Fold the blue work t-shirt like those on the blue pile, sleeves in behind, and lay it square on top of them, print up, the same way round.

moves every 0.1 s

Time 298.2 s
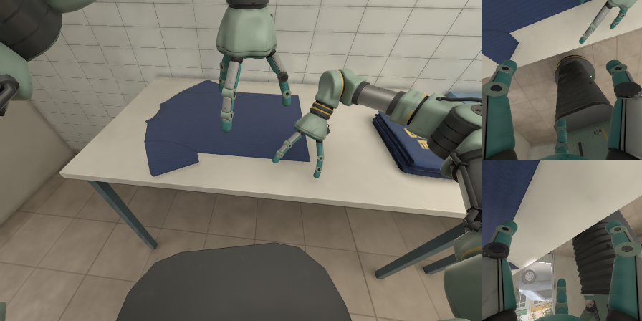C546 R540609357464586465509467406142t500418647i571541647m429541647e601553319 L502550338500600500599500511142t500582647i571459647m429459647e441505306 E494546

R513486532515506479500
R513484530514506482500
R512483528513505484500
R511482525512505486500
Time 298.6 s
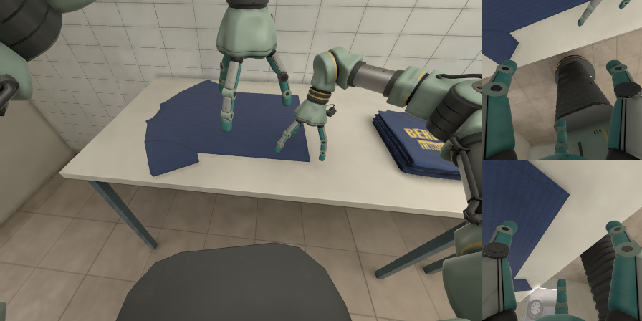C546 R546605370483597483496483402142t500418647i571541647m429541647e596545321 L502550338500600500599500511142t500582647i571459647m429459647e441505307 E494546

R510483521511505488500
R508484517510504490500
R506486513508503492500
R504488510506502494500
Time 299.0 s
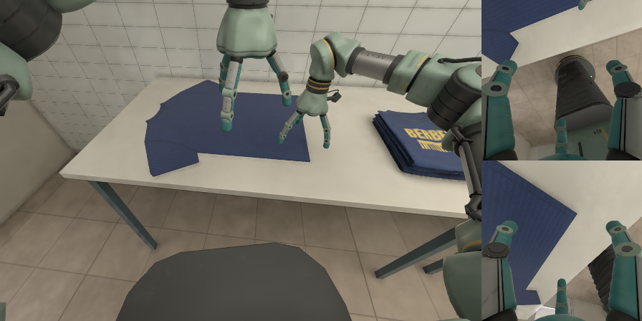C546 R550600377496600496490496401142t500418647i571541647m429541647e593539322 L502550338500600500599500511142t500582647i571459647m429459647e441505306 E494546

R503491507504502496500
R501495503502501497500
hold
R499498499
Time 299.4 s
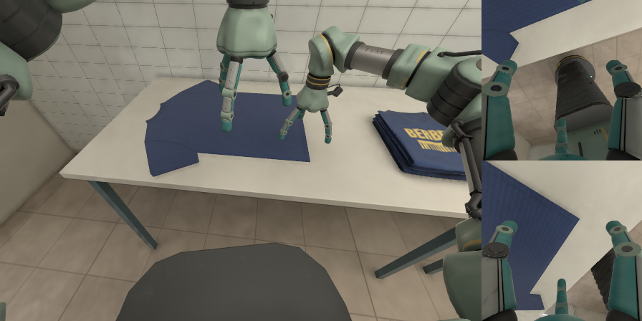C546 R551598379500600499488499401142t500418647i571541647m429541647e592537322 L502550338500600500599500511142t500582647i571459647m429459647e441505306 E494546

hold
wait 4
R499498497
R499497497
R499497497
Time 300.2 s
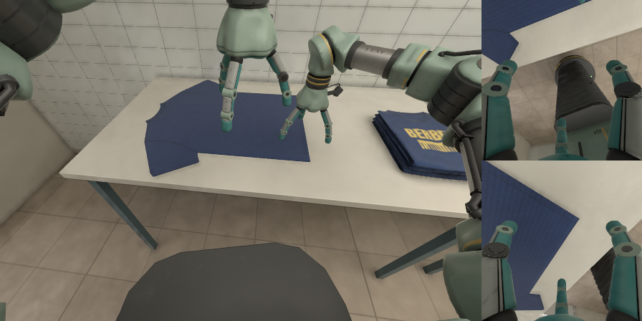C546 R551597379500600500488500401142t500418647i571541647m429541647e592537322 L502550338500600500599500511142t500582647i571459647m429459647e441505306 E494546

hold
hold
hold
Rt500506500i495497500m505497500 L491500501500497500500t500494500i495503500m505503500
R499499499t500512500i490494500m510494500 L484502504500494500500t500488500i489506500m511506500
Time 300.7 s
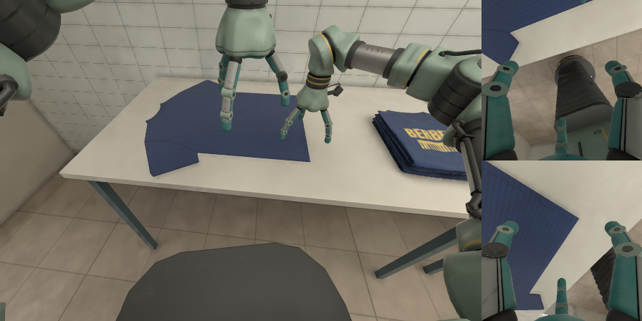C546 R551597379500600499488499401140t500422647i567539647m433539647e592537322 L501550339500600500599500512140t500578647i568461647m432461647e440505307 E494546

R499500499t500511500i490494500m510494500 L476504506500491500500t500489500i490506500m510506500
R498501499t500509499i491495499m509495499 L473506507500490500500t500491500i491505500m509505500
R499502498t500506500i491495500m509495500 L470508508500488500500t500494500i490506500m510506500
R499502498t500505500i490494500m510494500 L469510509500487500500t500495500i490506500m510506500
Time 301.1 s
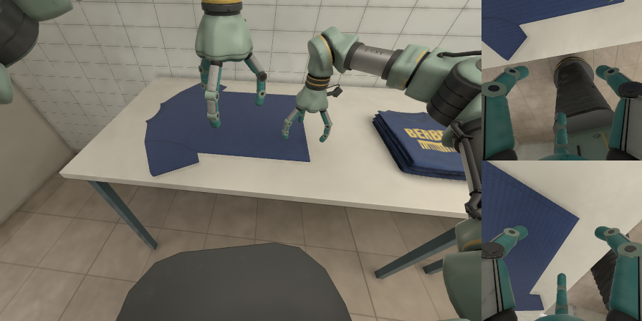C546 R551598379500600499488499401112t500434647i555532647m445532647e592537322 L492552342500600500597500525111t500566647i554469647m446469647e433507307 E494546

R500502498t500506500i490494500m510494500 L468512509500486500500t500495500i491505500m509505500
R499503499t500507500i490494500m510494500 L466514510500486500500t500493500i490506500m510506500
R499504499t500508500i490494500m510494500 L464517510500485500500t500492500i490506500m510506500
R499504499t500508500i490494500m510494500 L463519511500485500500t500492500i490506500m510506500
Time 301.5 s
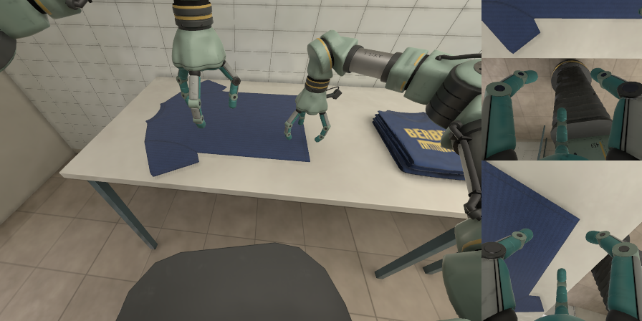C546 R551600379500600499488499401091t500442647i544525647m456525647e592538322 L481557345500600500592500540091t500558647i544475647m456475647e423511307 E494546

R499504498t500508500i490494500m510494500 L463521511500484500500t500491500i490506500m510506500
R500505498t500508500i490495500m510495500 L463522512501483500500t500491500i490506500m510506500
R500505498t500508500i495498500m505498500 L464524511500482500500t500492500i495503500m505503500
R500505499t500512500i496498500m504498500 L464525512500482500500t500489500i496502500m504502500
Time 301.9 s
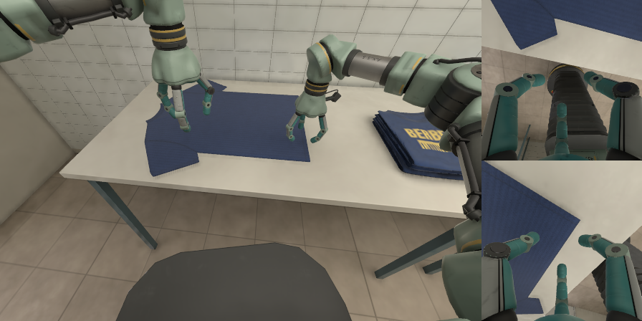C546 R551602379500600499488499401066t500454647i533519647m467519647e593540322 L467566350500600500580500560066t500546647i533481647m467481647e413517306 E494546

R499505499t500512500 L465527512500483500500t500488500
R499505499t500505499i491494498m509494498 L465528512500483501500t500495499i491505498m509505498
R499505499t500502500i499499500m501499500 L466529512501482501500t500497500i499500500m501500500
R500505499t500502500 L468529511501482500500t500498500
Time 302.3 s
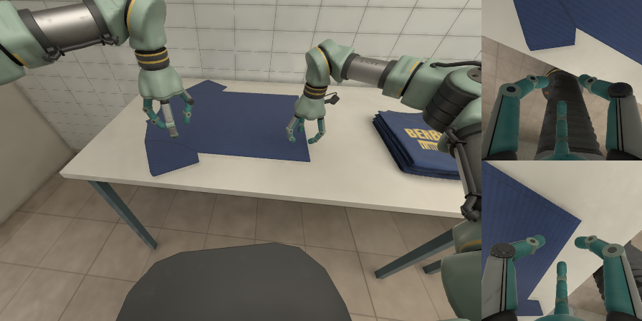C546 R551604379500600499488499401053t500462646i528516646m472516646e593541322 L455577355500600500565500576053t500538647i529483646m471483646e406524306 E494546

R500506498 L470530511501482500500
R500506498i502501500 L472530511500483500500e487527501
R500505498 L474530511500483500500i501500500m499500500
R500504499 L475530510500484500500
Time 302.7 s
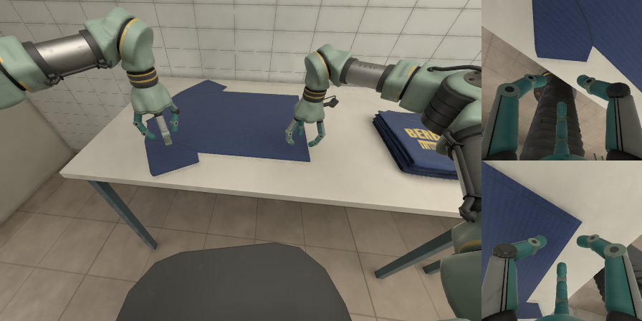C546 R551607379500600499488499401055t500464647i531518647m470518647e593542322 L445588360500600500547500588056t500536647i531482647m469482647e400533305 E494546

R500504499 L478530509500484500500
R499504499 L480529508500485500500
R500503499 L483528508501486500500
R500502499 L485527508501487501500
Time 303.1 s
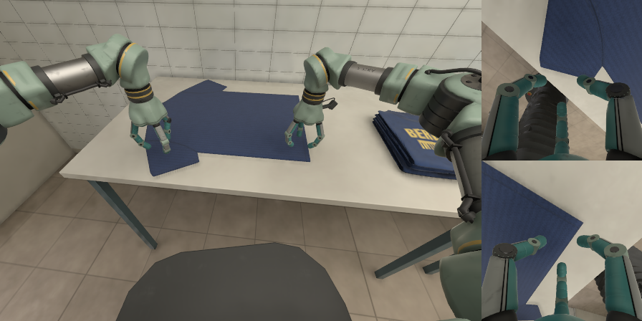C546 R551608379500600500488500401055t500464647i531518647m469518647e593544322 L439598363500600500532500595056t500536647i531482647m469482647e397540305 E494546

R500502499 L487525507500488501500
R500502498 L490523506500488500500
L493520505500490500500
L495518503501491500500
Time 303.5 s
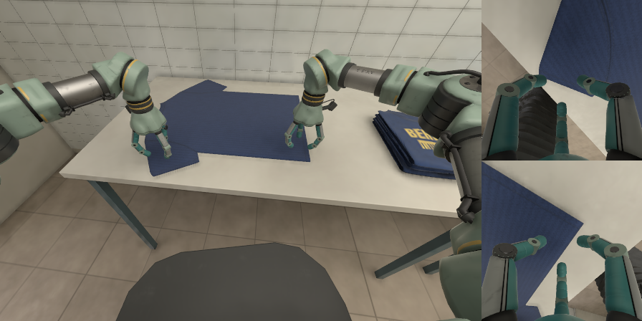C546 R551610379500600499488499401055t500464647i531518647m469518647e594544322 L434607366500600500516500599056t500536647i531482647m469482647e396546306 E494546

R500499499 L497511501
L499505500500497500500
hold
hold
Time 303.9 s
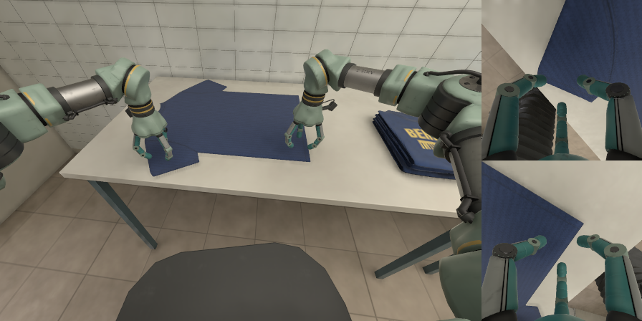C546 R551610379500600499488499401055t500464647i531518647m469518647e594544322 L434610366500600500512500599056t500536647i531482647m469482647e396548306 E494546

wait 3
L500497498
hold
L500497498
hold
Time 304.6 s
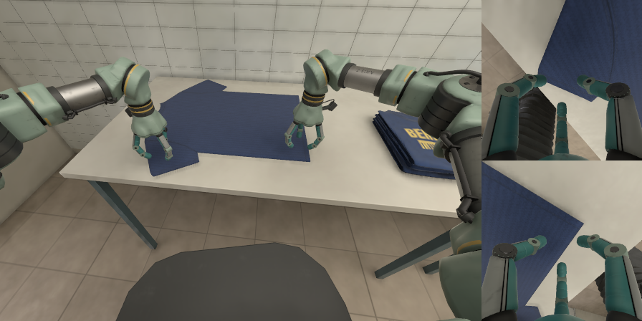C546 R551610379500600499488499401055t500464647i531518647m469518647e593544322 L434609366500600500512500599056t500536647i531482647m469482647e396548306 E494546

hold
R500501498 L499501499
R500504498 L499504499
R500509498 L499509499
R501512498 L499513499
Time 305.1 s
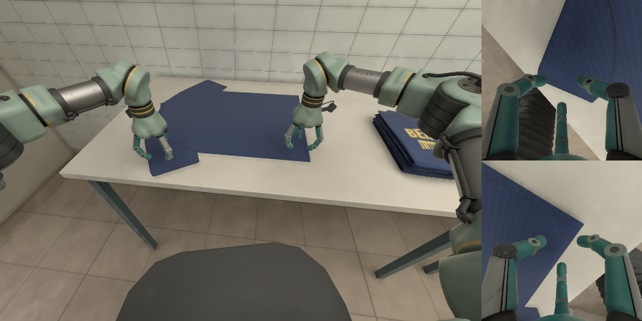C546 R551611379500600499488499401055t500464647i531518647m469518647e594545322 L434611366500600500512500599056t500536647i531482647m469482647e396549306 E494546

R501515498 L498516500
R501517497 L498518500
R501517497 L498517500
R501515497 L499516499
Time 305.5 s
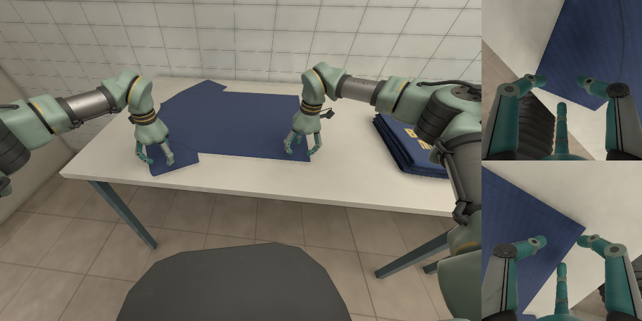C546 R551617378500600499488499401055t500464647i531518647m469518647e594549323 L433617366500600500512500599056t500536647i531482647m469482647e396553306 E494546

R501511498 L499512499
R500507498 L499508500
R500503499
hold
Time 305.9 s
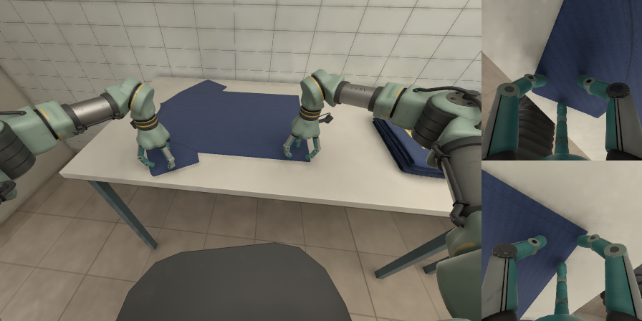C546 R552621378500600499488499401055t500464647i531518647m469518647e594551323 L433621367500600500512500599056t500536647i531482647m469482647e396555306 E494546

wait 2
R500499498
hold
R500500498 L500500499
R500501499 L500502499
R500501499
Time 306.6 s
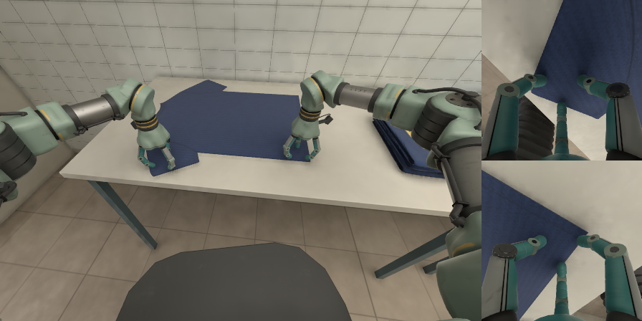C546 R552622378500600499488499401055t500464647i531518647m469518647e594551323 L433622367500600500512500599056t500536647i531482647m469482647e396556306 E494546

hold
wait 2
R500500499 L500500498
R500501499 L500501498
hold
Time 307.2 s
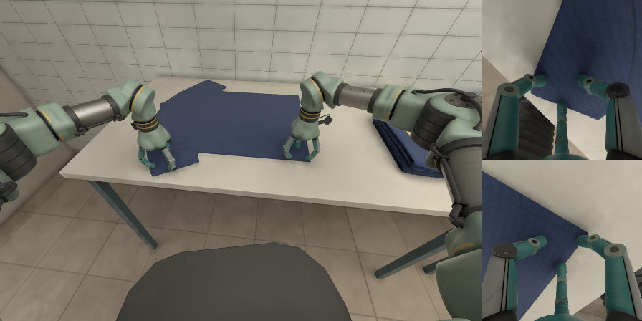C546 R552623378500600499488499401055t500464647i531518647m469518647e594552323 L433623367500600500512500599056t500536647i531482647m469482647e396556306 E494546

L500500499
hold
hold
hold
R500499499
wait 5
R500500499 L500501499
R500501499 L500502499m500499500
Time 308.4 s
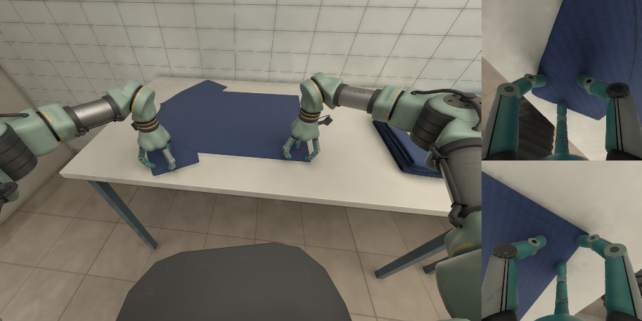C546 R552623378500600499488499401055t500464647i531518647m469518647e594552323 L433623367500600500512500599056t500536647i531482647m469482647e396556306 E494546

Lt500500499m500499499
R500500499
R500500499 Lm499500500
hold
Rm499501500 Li499500500
Lt500497500i494503499m504503500
Lt500493499i490506497m509505498
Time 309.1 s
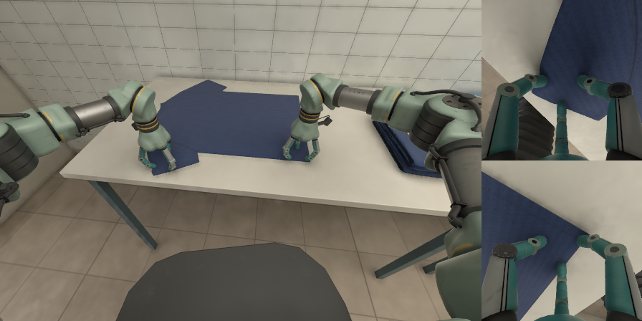C546 R552623378500600500488500401056t500464646i531518647m469518647e594552323 L433623367500600500512500599054t500535646i529483646m469482646e397556307 E494546

Lt500493499i490506497m509506498
Li495503499m506503499
Lt500498500i500500501m501500501
R500502499 Lm499499502
Lt500500501m498499501
L499500498500500500500i502499501
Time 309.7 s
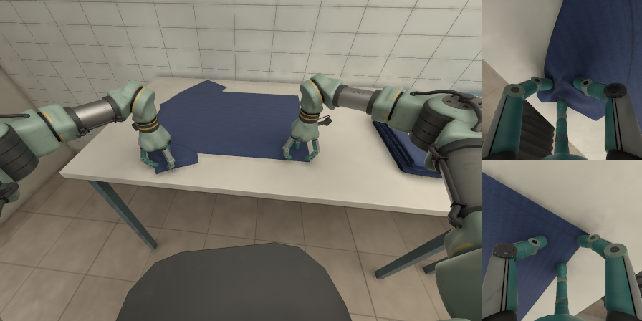C546 R552623379500600500488500401055t500465646i531518646m469518646e594552323 L433623367500600500512500599038t500530646i522488645m477487645e397557307 E494546

R500502498t500499501m498500500 Lm498499501
Lm498499501
Li501499501
R500503499500500500500t500499500
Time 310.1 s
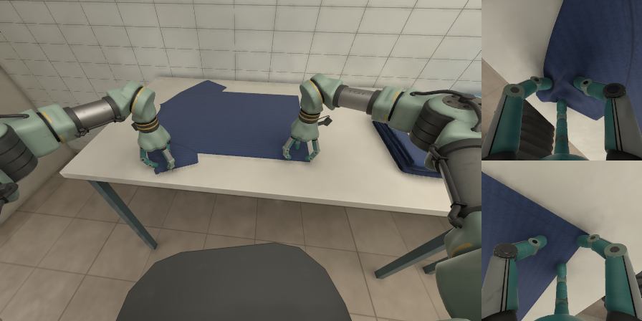C546 R552623379500600500488500401056t500465647i531518646m469518646e594553323 L433623367500600500512500599040t500530646i523487646m476486646e396557307 E494546

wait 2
R500502499t500503499i496498499m504498499 Lt500496499i496502499m503502499
R500501499t500513496i485491495m515491495 Lt500490497i489506496m511506496
Rt500521493i475486490m525486490 Lt500482493i480512489m520511490
R500500498t500523492i474485487m527485487 Lt500478491i476514485m524514486
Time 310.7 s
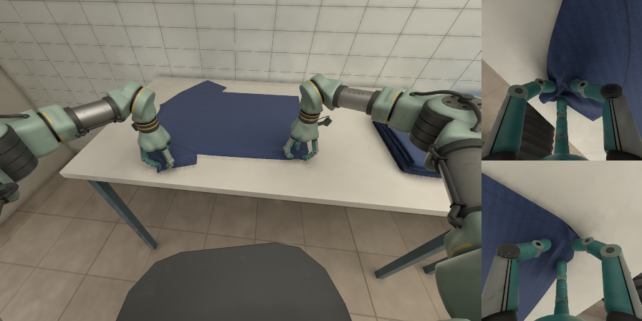C546 R552624378500600500488500401027t500477643i518510642m482510642e594553323 L433623367500600500512500599018t500520643i513493642m486492642e396557306 E494546

Rt500517494i481489490m519489490 L500499498t500483493i482511489m518511489
Rt500508499i492495498m508496498 Lt500492498i489505496m511505496
Rt500501502i498500502m502501502 Lt500497500i494502499m506502499
Rt500499502i500501503m500502503 Lt500498500i496501500m505501500
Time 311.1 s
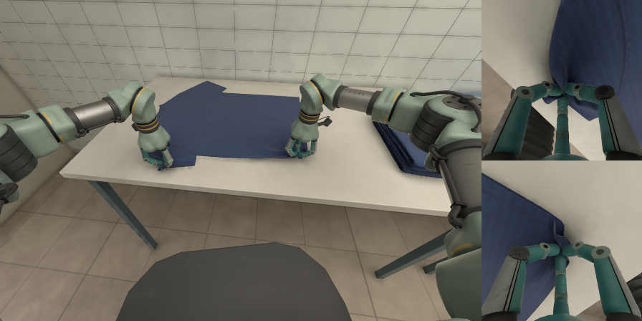C546 R552624378500600500488500401005t500488642i509504640m491503639e594553323 L433623367500600500512500599005t500513642i508497640m490496641e396557306 E494546

Rt500497502i503502503m497503503 Lt500499501i498500501m503500501
Rt500493503i508505505m492506505 Lt500500502i499499502m501499502
Rt500490503i512507505m489507505 Lt500501502i501498502m499498502
Rt500490503i510506504m490506504 Li501498502
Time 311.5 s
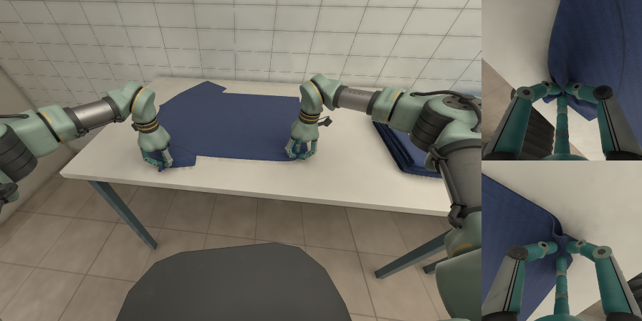C546 R552624378500600500488500401020t500482644i516509645m484509644e594553323 L433623367500600500512500599008t500514644i509496643m489495644e396557306 E494546

Rt500490502i507504502m492505502 Lt500502501m499498501
Rt500492502i505503502m494504502 Lt500502501i502499501m498498501
Rt500494502i504503502m495504502 Li502499501
Rt500500501i500501501m499501501 Lt500502501m498498501
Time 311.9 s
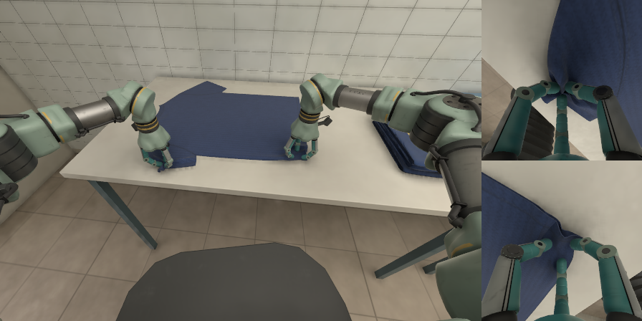C546 R552623378500600500488500401035t500474646i521512647m479512646e594553323 L433623367500600500512500599012t500515645i511494645m488493645e396557307 E494546

Rt500507498i491495496m508495497 Lt500503501i503498501m498498501
Rt500516493i480488489m520489490 Lt500504502i505497502m497498502
Rt500520491i475486485m524486486 Lt500505502i506496502m496498502
Rt500512495i486492492m515492492 Lm496498502
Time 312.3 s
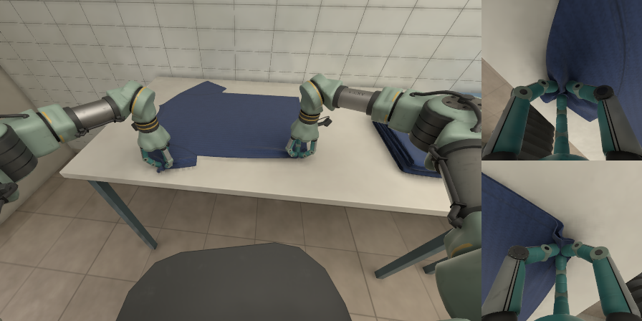C546 R552624378500600500488500401003t500488641i508503640m492503640e594553323 L433623367500600500512500599018t500517646i514492646m485491646e396556306 E494546

Rt500506498i491496496m509496496 Lt500502501m498499501
Rt500505499i491496497m509497497 Lm498499501
Rt500507497i489495494m512495494 Lt500499501i499500501m501500501
Rt500513494i483491489m518492489 Lt500494497i492505496m508505496
Rt500512494i483492490m517492489 Lt500486493i482511489m518511489
Rt500510495i485493491m515493491 Lt500483491i479512486m521512486
